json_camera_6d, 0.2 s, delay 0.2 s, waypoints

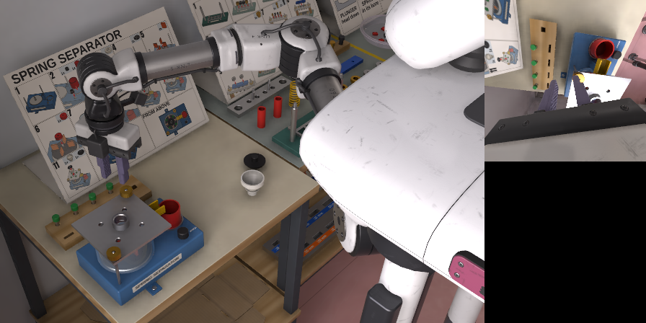R -246 24 1214, -1 75 66, 91 27 -30, 30. Base. Camera 989, 0 -75 -67
{"arm": {"position": [-0.246, 0.024, 1.214], "rotation": [0.404, -0.602, 0.689, 0.915, 0.273, -0.298], "gripper": 0.030}, "base": [0.000, 0.000, 0.000]}

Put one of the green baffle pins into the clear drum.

{"arm": {"position": [-0.306, 0.027, 1.282], "rotation": [0.354, -0.616, 0.704, 0.935, 0.239, -0.261], "gripper": 0.030}, "base": [0.000, 0.000, 0.001]}
